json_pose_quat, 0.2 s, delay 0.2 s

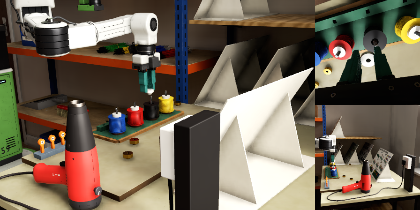R 723 154 147, 1 0 -100, 9 100 0, 27. Base. Camera 1597 -908 484, -59 76 -28, 79 61 -3
{"arm": {"position": [0.723, 0.154, 0.147], "rotation": [0.003, 0.045, 0.999, -0.001], "gripper": 0.027}, "base": [0.000, 0.000, 0.000]}

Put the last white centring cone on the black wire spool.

{"arm": {"position": [0.713, 0.172, 0.145], "rotation": [0.000, 0.006, 1.000, 0.002], "gripper": 0.000}}
